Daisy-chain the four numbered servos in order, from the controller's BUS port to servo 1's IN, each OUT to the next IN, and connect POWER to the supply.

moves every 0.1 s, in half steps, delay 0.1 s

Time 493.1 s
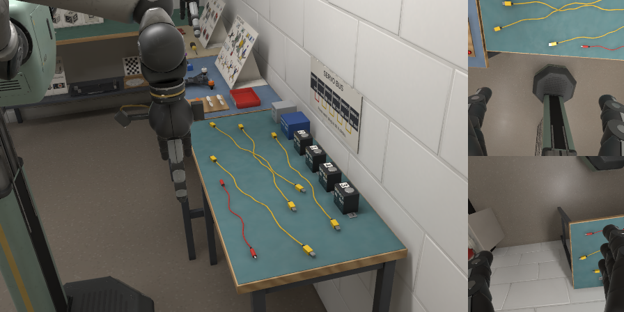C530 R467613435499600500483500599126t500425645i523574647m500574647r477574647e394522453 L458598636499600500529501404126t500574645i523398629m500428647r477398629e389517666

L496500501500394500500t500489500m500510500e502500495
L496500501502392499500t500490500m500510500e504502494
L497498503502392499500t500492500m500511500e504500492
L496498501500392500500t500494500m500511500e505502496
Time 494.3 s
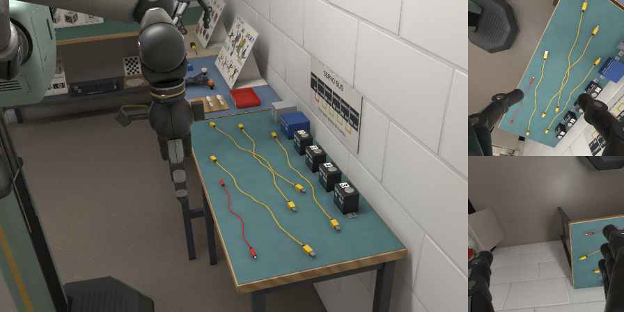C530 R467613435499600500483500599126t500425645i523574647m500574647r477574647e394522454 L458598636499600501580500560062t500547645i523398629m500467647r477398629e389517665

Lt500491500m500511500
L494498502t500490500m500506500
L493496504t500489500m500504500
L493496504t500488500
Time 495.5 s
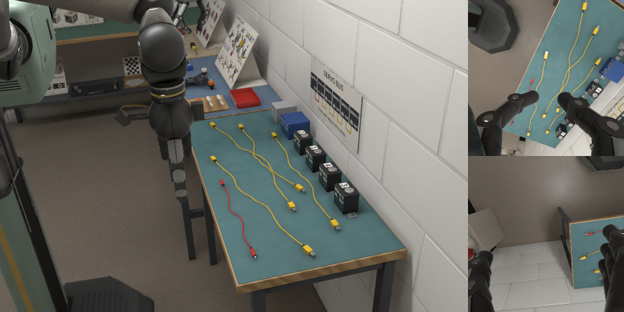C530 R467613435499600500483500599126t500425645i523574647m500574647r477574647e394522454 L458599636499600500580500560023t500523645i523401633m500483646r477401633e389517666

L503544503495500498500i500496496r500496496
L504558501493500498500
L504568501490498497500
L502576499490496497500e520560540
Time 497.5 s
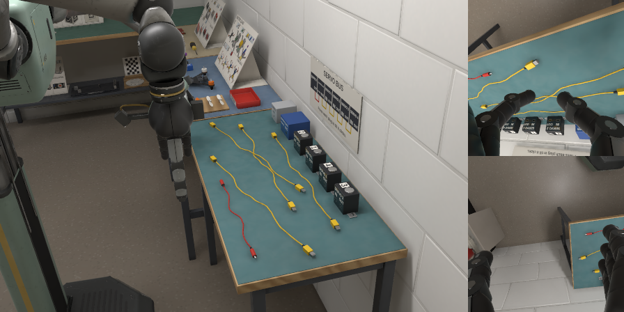C530 R467613436499600500483500599126t500425645i523574647m500574647r477574647e394522453 L446681649538591482518512598025t500522645i523401633m500480647r477401633e368587708

L451534561502464495500e438522515
L453526559505468496500i500496496r500496496e445514513
L455518554507470496500e453508510
L456514551507474496500e456504507
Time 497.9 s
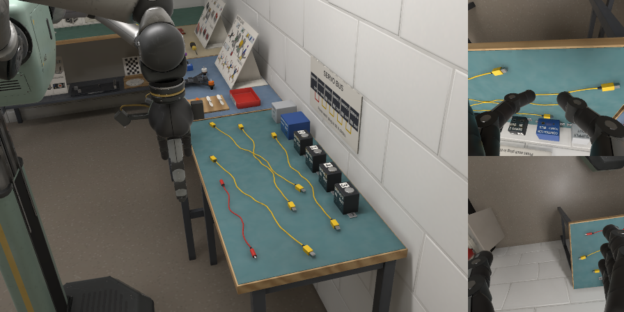C530 R467613436499600500483500599126t500425645i523574647m500574647r477574647e394523454 L436688662544590496492508599025t500522645i523402633m500480647r477402633e355591712

L462510543506478498500e464502506
L468508536506482498500i500496496r500496496
L474504528504486499500
L479504520504490499500
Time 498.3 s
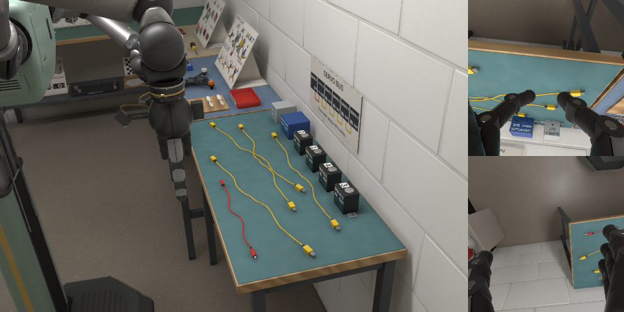C530 R467613436499600500483500599126t500425645i523574647m500574647r477574647e394522454 L428691671545589507476504597025t500522645i523402633m500480647r477402633e346591713

L489500512
L495500504500498500500i500496496r500496496
Lr500494494
hold
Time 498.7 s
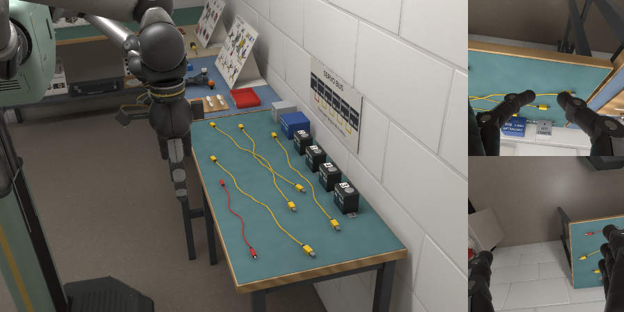C530 R467613436499600500483500599126t500425645i523574647m500574647r477574647e394523454 L427691674545589510473503596025t500522645i523402633m500480647r477402633e344591714

hold
Li500496496r500496496
hold
L499498498
hold
Li500496496
Lr500496496
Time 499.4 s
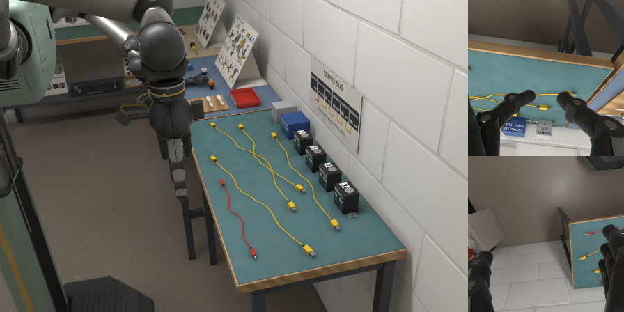C530 R467613436499600500483500599126t500425645i523574647m500574647r477574647e394523454 L427691673545589510473503596025t500522645i523403634m500480647r477402633e344591714

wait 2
Li500496497 B504497501
Lr500496496 B512491501
B520485502
Li500496496 B527480504
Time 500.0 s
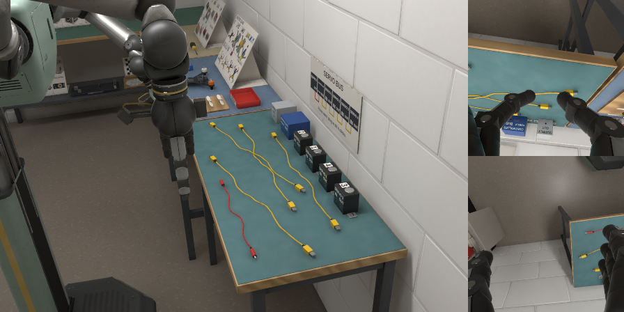C530 R469612435500600499483501599126t500425645i523574647m500574647r477574647e397523453 L429691672545589509473504596025t500522645i523401633m500480647r477402633e346591712

B535475505
Li500496497r500496496 B541470505
Lr500494494 B547466506
B550464506
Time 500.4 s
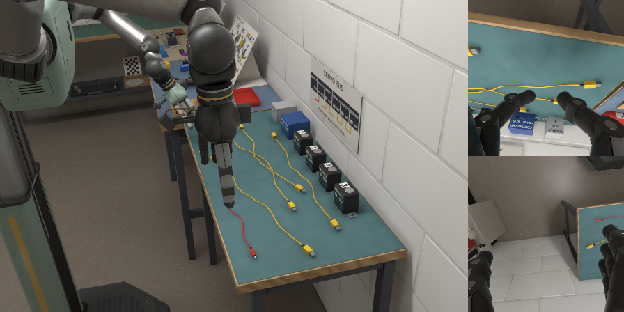C530 R490613428499600499482500598126t500425645i523574647m500574647r477574647e415523446 L446691665545589510471504596025t500522645i523400631m500480647r477402633e361591705

Li500499499 B553461507
Lr500496496 B554460507
B553461507
B553461507
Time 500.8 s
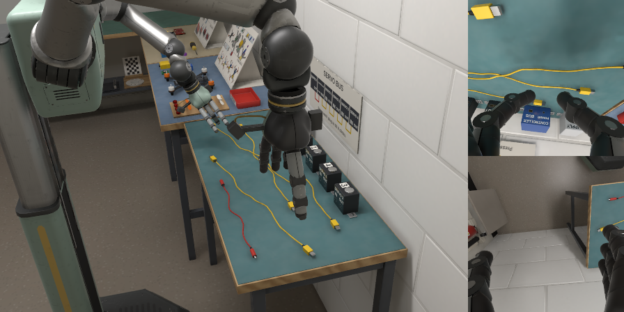C530 R519613418499600500480500598126t500425645i523574647m500574647r477574647e442523435 L470691654545589511469503595025t500522645i523397629m500480647r477401632e383591693

B550463507
B546466506
Lr500496496 B543469505
B537473504
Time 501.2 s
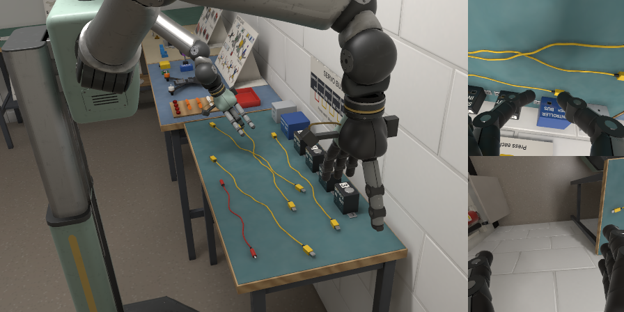C530 R546613410499600500478500597126t500425645i523574647m500574647r477574647e469522425 L493691645544589512467503594025t500522645i523398629m500480647r477402633e405591682

B530478504
B522484503
Lr500496496 B514490502
hold
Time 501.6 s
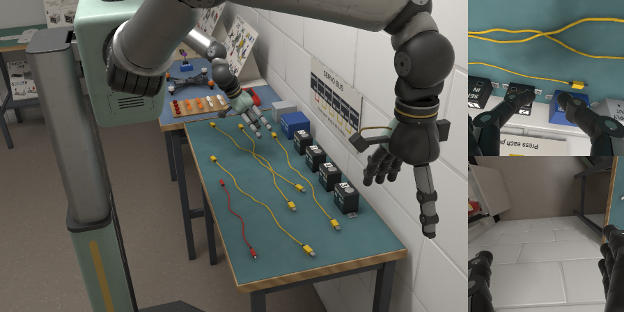C530 R562613406499600500477500597126t500425645i523574647m500574647r477574647e486522419 L506691640544589513466503594025t500522645i523398629m500480647r477402633e419591676

hold
hold
Lr500496496
Lr500494494
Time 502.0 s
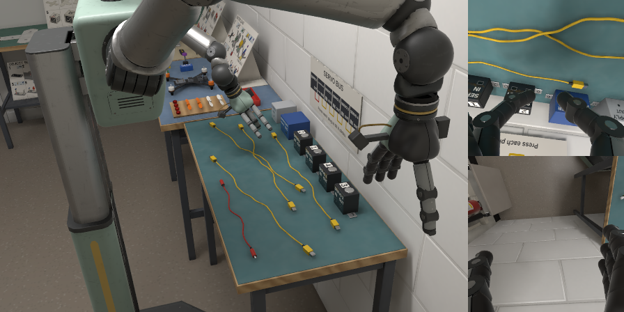C530 R561612406500600500476500597126t500425645i523574647m500574647r477574647e487522419 L505691641544589513466503594025t500522645i523398629m500480647r477402633e420591675

hold
hold
Lr500496496
hold
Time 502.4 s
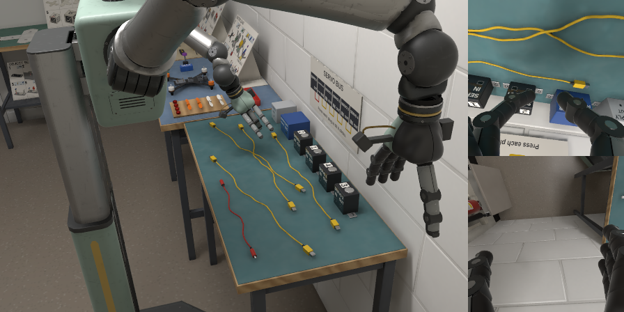C530 R562613406499600500476500597126t500425645i523574647m500574647r477574647e488523419 L506691640544589513466503594025t500522645i523398629m500480647r477401632e420591675

hold
L515514526501502491500t500498500m500502500
L535532553505504484500t500495500m500505500
L542542574507506477500t500495500r500496496
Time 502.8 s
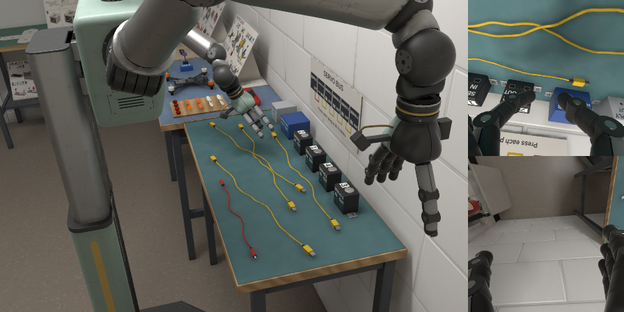C530 R562613406499600500476500597126t500425645i523574647m500574647r477574647e488523419 L508693644548587513467504594024t500522645i523398629m500480647r477402633e420591675

L547544581506508475500t500495500m500505500
L544542578506508475500t500495500m500505500
L541538569506506475500t500496499m500507498r500496496
L530530557505506479500t500485494i500504503m500523490r500498498
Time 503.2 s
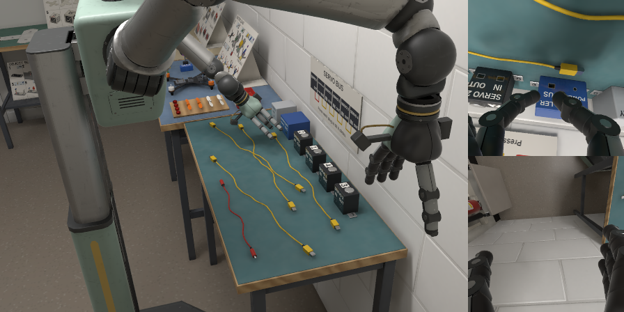C530 R562613406499600499476500597126t500425645i523574647m500574647r477574647e488522419 L519703661563577514473505596012t500516645i523398629m500486647r477402633e419595674

L523520541504504486500t500498500i500500499m500501500r500496496
L512510523502502493500t500491497i500502502m500511495r500497497
Lt500503502i500497498m500492504
hold
